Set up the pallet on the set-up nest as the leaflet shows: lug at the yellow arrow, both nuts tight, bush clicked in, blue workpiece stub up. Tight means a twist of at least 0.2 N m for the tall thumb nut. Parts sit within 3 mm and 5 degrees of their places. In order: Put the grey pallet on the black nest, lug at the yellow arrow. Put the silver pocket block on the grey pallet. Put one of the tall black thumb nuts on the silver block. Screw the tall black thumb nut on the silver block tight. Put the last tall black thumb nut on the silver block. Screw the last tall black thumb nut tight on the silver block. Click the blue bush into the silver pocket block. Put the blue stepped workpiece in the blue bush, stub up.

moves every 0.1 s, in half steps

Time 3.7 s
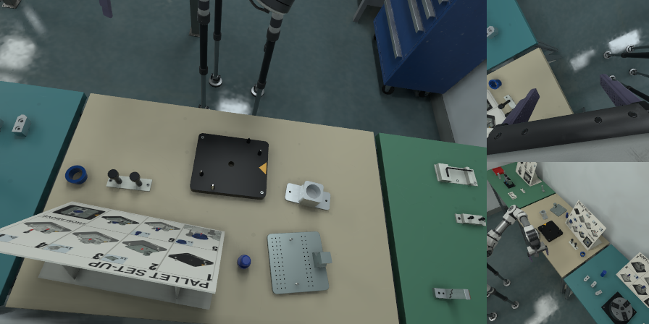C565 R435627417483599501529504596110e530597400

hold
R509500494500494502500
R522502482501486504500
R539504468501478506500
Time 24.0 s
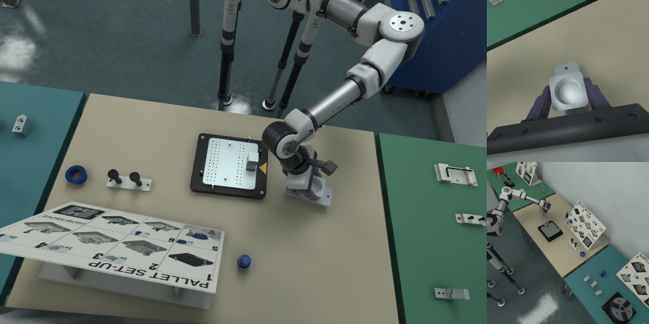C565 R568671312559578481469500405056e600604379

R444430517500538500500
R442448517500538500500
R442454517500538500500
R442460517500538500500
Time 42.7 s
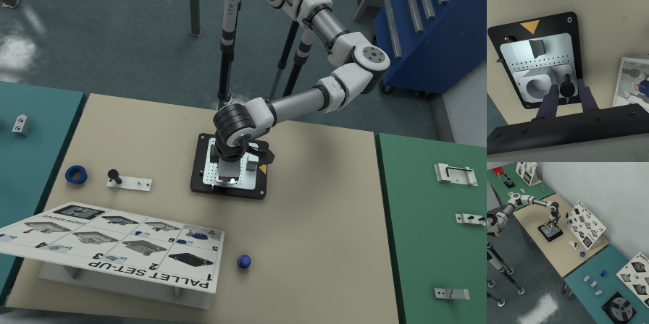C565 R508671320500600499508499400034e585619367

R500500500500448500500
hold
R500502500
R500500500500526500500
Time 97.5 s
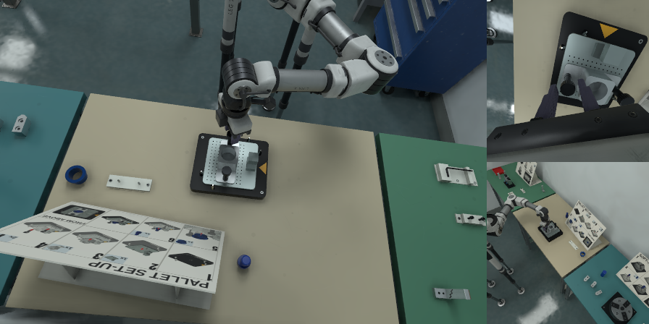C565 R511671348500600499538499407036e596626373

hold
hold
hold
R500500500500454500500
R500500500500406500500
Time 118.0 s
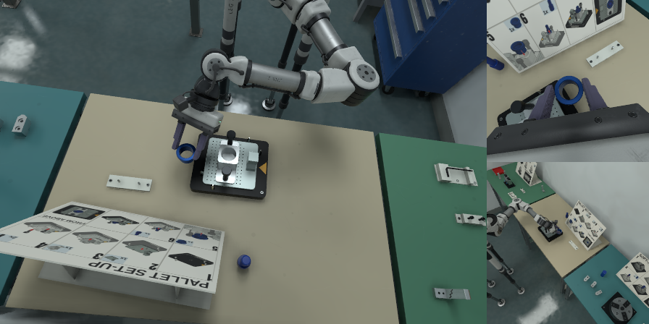C565 R483664330471574439409500542050e587633368

R613484515500484500500
R611488515502484500500
R604492514502484498500
R580504511502488498500
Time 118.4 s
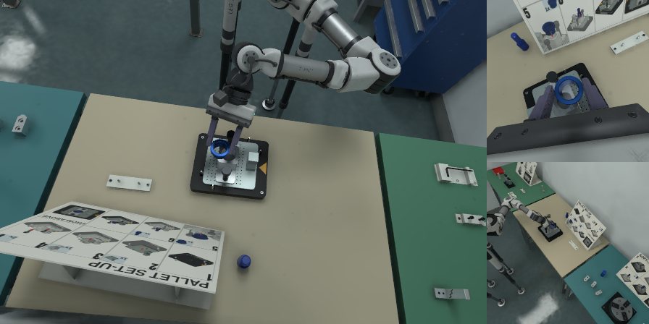C565 R502662332477574437406500533050e604633380

R549516506500492500500
R522516501
hold
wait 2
R498502500
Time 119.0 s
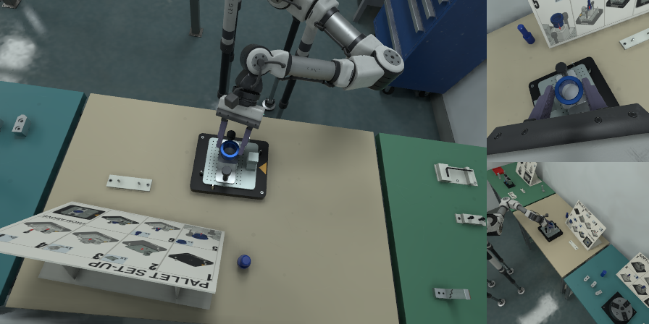C565 R509664333480574436405500530050e609635385

R498504500
R498506500498500500500
R498510500
R500516502e500502502
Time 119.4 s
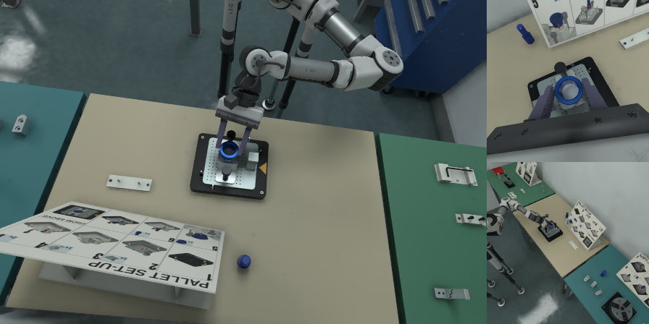C565 R508665333480574435405500530050e609636385

R500520500
R500526500
R500524500
R500518500
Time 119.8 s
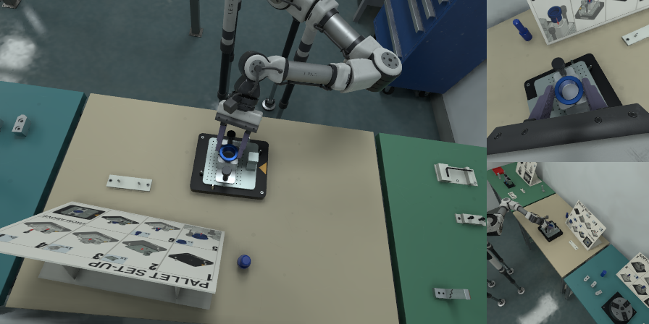C565 R508669333480573435405500530050e609637385

R500514500
hold
R500508500
R500502500
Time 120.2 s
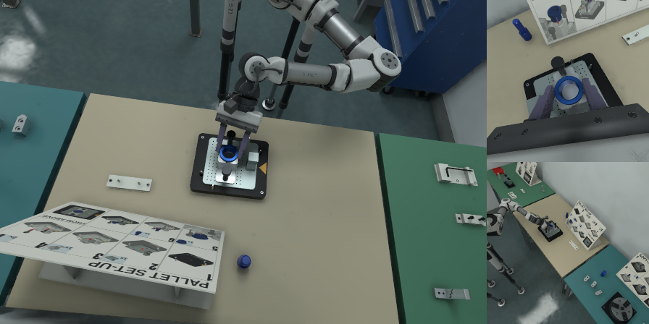C565 R509670333479573435405500530050e609638385

R500498500
R500496500
hold
hold
R500496500500500500514
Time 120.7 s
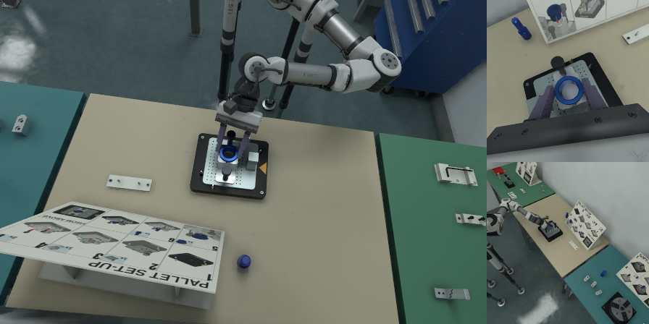C565 R509670333480574436405500530050e609638385

R500496500500500500512
hold
hold
hold
hold
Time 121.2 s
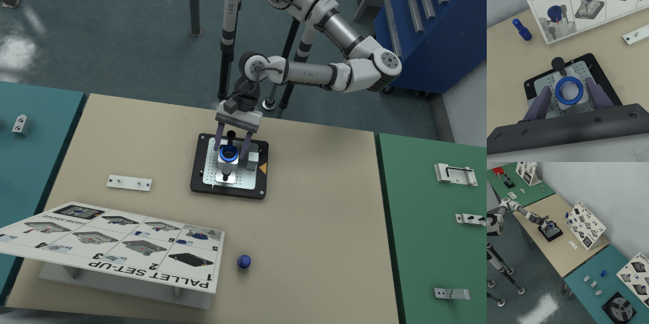C565 R509669333480574435405500530062e609637385

hold
hold
R500480496
R502458486
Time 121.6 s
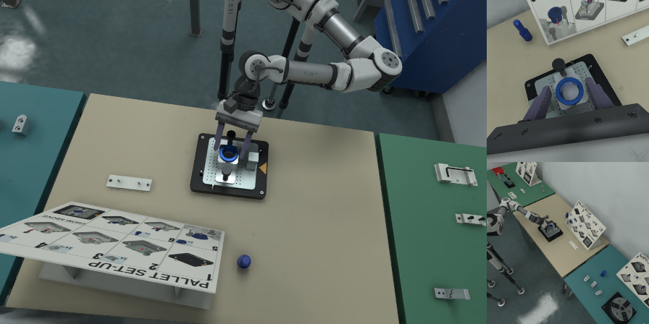C565 R509667332480574435405500530062e609637385

R509450457500496500500
R513458426500494500481
R517476403500492500500
R518494397500492500500
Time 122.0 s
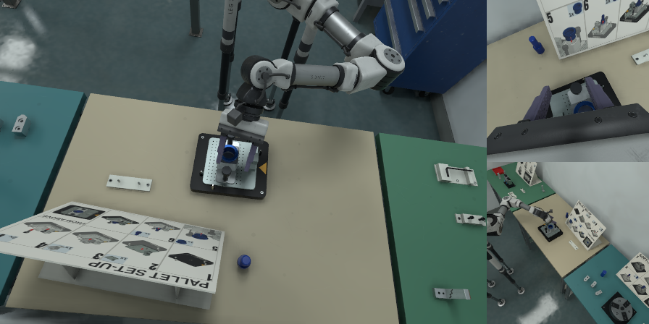C565 R511660317483574435403500526062e607632382

R520508397500492500500
R520514397500492500500
R520518397500492500500
R520520395500492500500
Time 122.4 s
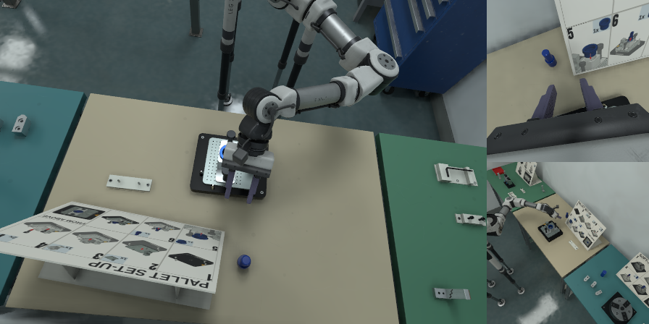C565 R515663296486575435402500521043e602633378

R522520397500494500500
R520522397498494500500
R520522399498492500500
R519522403500492498500
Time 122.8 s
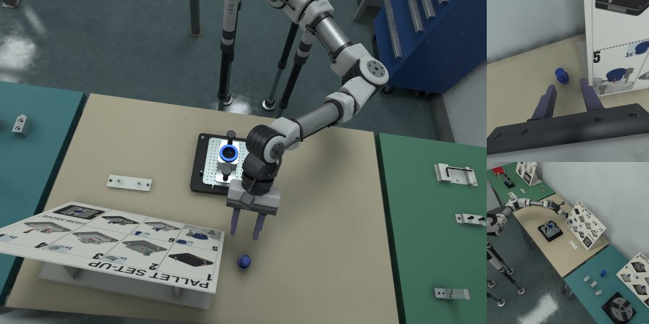C565 R519667275489575434401499516043e594634373

R515516422500494498500
R510512444
R507506471498498500500
hold
